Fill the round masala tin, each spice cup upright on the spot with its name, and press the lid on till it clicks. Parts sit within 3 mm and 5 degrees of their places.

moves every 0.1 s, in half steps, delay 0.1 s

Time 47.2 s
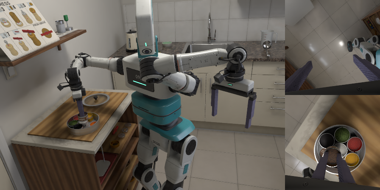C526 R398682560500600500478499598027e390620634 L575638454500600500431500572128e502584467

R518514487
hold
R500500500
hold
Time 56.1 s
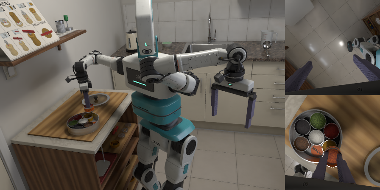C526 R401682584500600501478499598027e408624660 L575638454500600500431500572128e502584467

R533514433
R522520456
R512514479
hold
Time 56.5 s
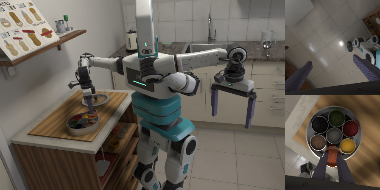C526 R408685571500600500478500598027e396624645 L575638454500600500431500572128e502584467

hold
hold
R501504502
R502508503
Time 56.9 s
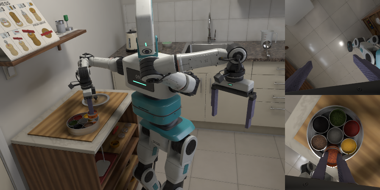C526 R408685571500600500478500598027e396624645 L575638454500600500431500572128e502584467

R501520504
R500532503
R500536500
R500534500
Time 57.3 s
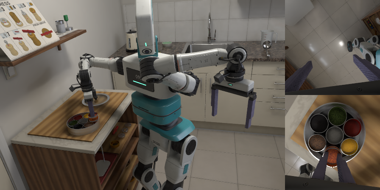C526 R408691572500600500479500598027e396625646 L575638454500600500431500572128e502584467

R500528500
R500520500
R500510500
hold
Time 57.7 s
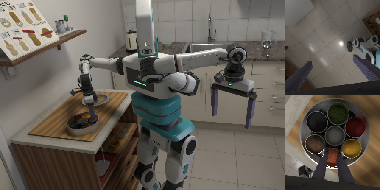C526 R408696572500600500478500598027e396626646 L575638454500600500431500572128e502584467

R500500500
hold
R500500500500500500490
R500500500500500500490
R500498500500500500490
R502498499500500500490
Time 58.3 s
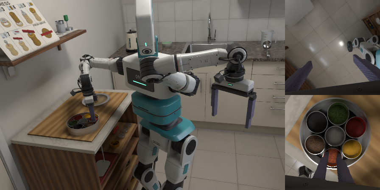C526 R408697572500600500478500598017e396626646 L575638454500600500431500572128e502584467

R500500500500500500491
hold
R500500500
hold
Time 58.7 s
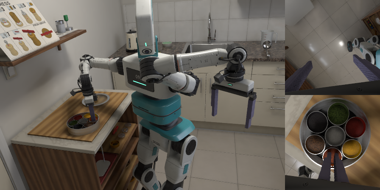C526 R408696572500600500478500598005e396626646 L575638454500600500431500572128e502584467

hold
hold
R498474501
R496448508
R483448538
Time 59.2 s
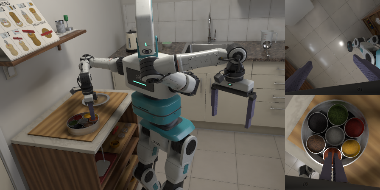C526 R408692572500600500478500598005e396626646 L575638454500600500431500572128e502584467

R470462570
R464480589
R463494595e582504584
R467500597e589512573 Le500500500
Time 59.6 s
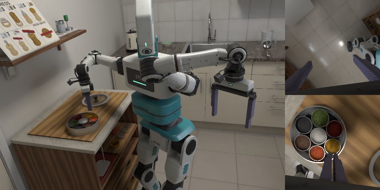C526 R401685587500600499478501598005e407624660 L575638454500600500431500572128e502584467

R473502597e590516560
R477502599e592512554
R481500602503500500540
R485498601503500500540
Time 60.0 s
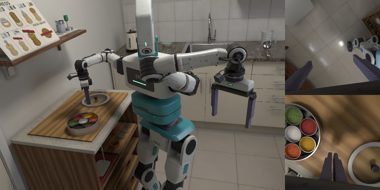C526 R395686612500600499479501598005e433627677 L575638454500600500431500572128e502583467

R491500602501500502540
R496500602501500502540
R502500603503500500540e577510513
R508504598e573514508
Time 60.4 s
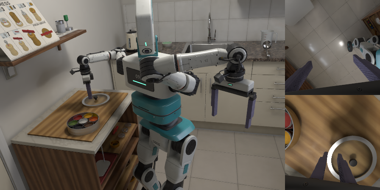C526 R394685632500600499479501598041e448628681 L575638454500600500431500572128e502583467

R512508590
R511516569
R508522544
R504516522
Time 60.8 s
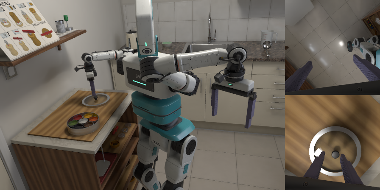C526 R397688649500600500479500598048e463630682 L575638454500600500431500572128e502583467

R500506507
R500500500500500500500
R499500498
R500504500
R500522500
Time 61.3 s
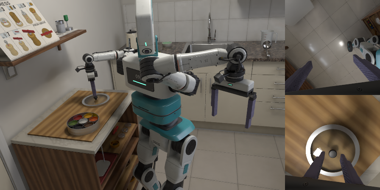C526 R397690651500600500479500598048e465630682 L575638454500600500431500572128e502583467

R501540502
R501544502e504512499
R500536500e502514499
R499522498
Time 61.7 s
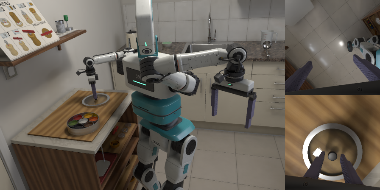C526 R397697651500600500479500598048e465631682 L575638454500600500431500572128e502584467

R500512500
hold
hold
R500500500500500500460
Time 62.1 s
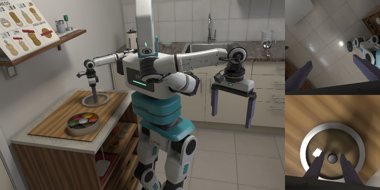C526 R397700651500600500479500598048e466632682 L575638454500600500431500572128e502584467

R500500500500500500460
R500500500500500500460
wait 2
R500500500500500500471
R500496500
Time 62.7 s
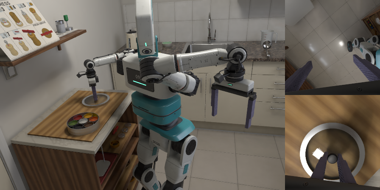C526 R397700651500600500479500598029e466632682 L575638454500600500431500572128e502584467

R500474497
R500450490
R498436464e473492500
R498434437e456496501
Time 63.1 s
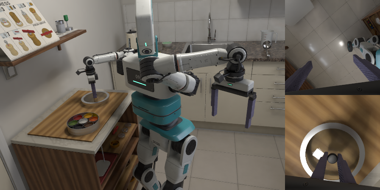C526 R397693649500600500479500598029e465631682 L575638454500600500431500572128e502584467

R495450416e436486498
R494472402e425466496
R496488394e416468490
R496496391e406486480
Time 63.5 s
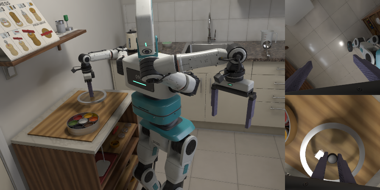C526 R396684630500600501479499598029e452627682 L575638454500600500431500572128e502584467

R494498392e399494471
R496500394e396496460
R496500394e393500450
R494500392
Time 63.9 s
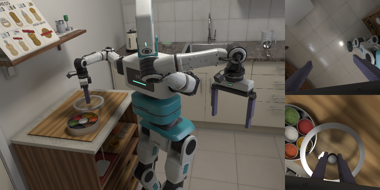C526 R395684606500600501479499598029e429624675 L575638454500600500431500572128e502583467

R493498393
R494498395
R494500395
R495502399
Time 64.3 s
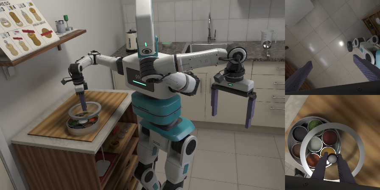C526 R394684583500600501479499598029e406624659 L575638454500600500431500572128e502584467

R497510422
R499518448
R498512474
hold
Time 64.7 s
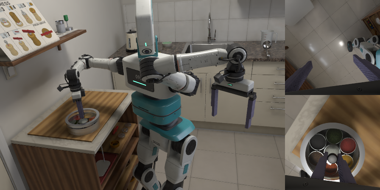C526 R393687567500600500479500598029e394625643 L575638454500600500431500572128e502584467

hold
R501500502
hold
R500500503
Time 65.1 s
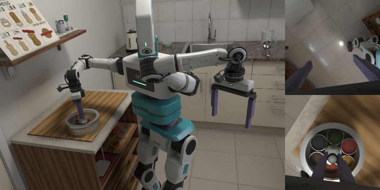C526 R393687567500600500479500598029e394625642 L575638454500600500431500572128e502584467

R501502504
R500506503
R500512500
R500514500
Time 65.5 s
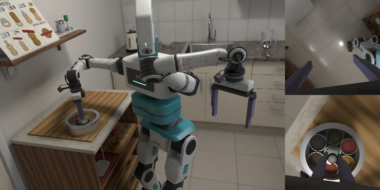C526 R393688568500600500479500598029e394625643 L575638454500600500431500572128e502584467

R500512500
R501512502
R501512502
R500514500
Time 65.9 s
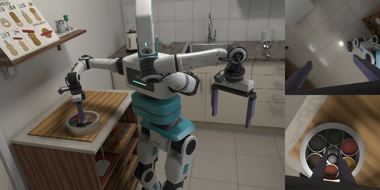C526 R393691568500600500479500598029e394626643 L575638454500600500431500572128e502584467

R500516500
R500522500
R500526500
R501528502
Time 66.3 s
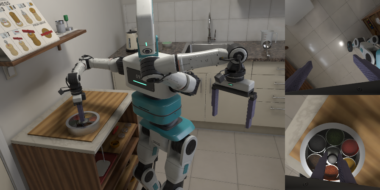C526 R393692568499600500479500598030e394626643 L575638454500600500431500572128e502583467

R501528502
hold
hold
R501516502
R501506502
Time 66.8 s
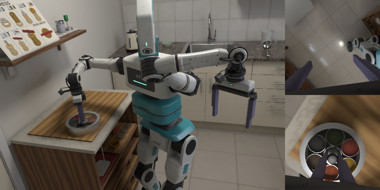C526 R393692568499600500479500598029e394627643 L575638454500600500431500572128e502584467

R501498502
R501494502
R501492502
hold
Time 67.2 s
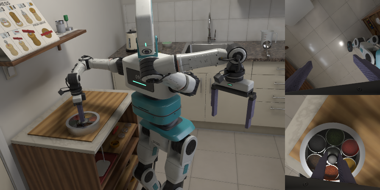C526 R393692568500600500479500598029e394627643 L575638454500600500431500572128e502584467

hold
R500492500
R500498500
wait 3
R500500500500500500523
hold
hold
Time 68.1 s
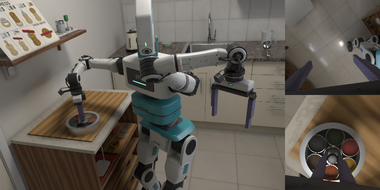C526 R393692568500600500479500598029e394627643 L575638454500600500431500572128e502584467

hold
hold
hold
R501492502
R501470502
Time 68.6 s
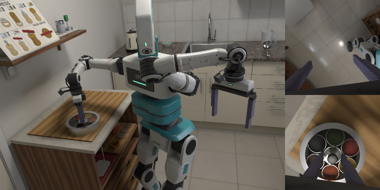C526 R393692568500600500479500598052e394627643 L575638454500600500431500572128e502584467

R500448500
R503432500
R507424500
R517424500
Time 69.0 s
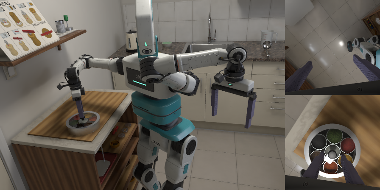C526 R393682568500600500479500598052e394625643 L575638454500600500431500572128e502584467

R527436500
R533458501
R528478501
R516492501
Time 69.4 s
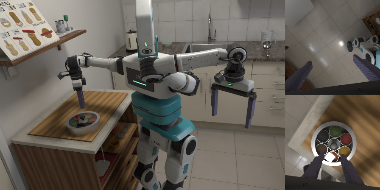C526 R399668568500600500479500598052e393622640 L575638454500600500431500572128e502584467

hold
hold
hold
hold
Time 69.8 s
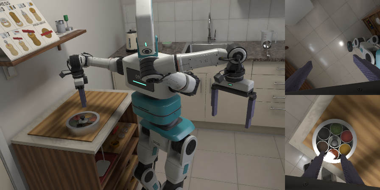C526 R400667568500600500479500598052e393621640 L575638454500600500431500572128e502584467

hold
hold
hold
hold
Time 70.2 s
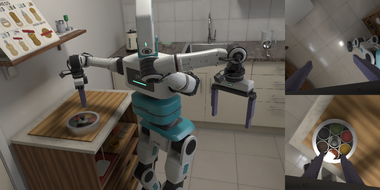C526 R400667568500600500479500598052e393621640 L575638454500600500431500572128e502584467

hold
hold
hold
hold
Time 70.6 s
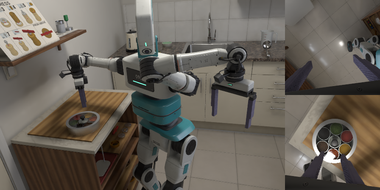C526 R400667568500600500479500598052e393621640 L575638454500600500431500572128e502584467

done
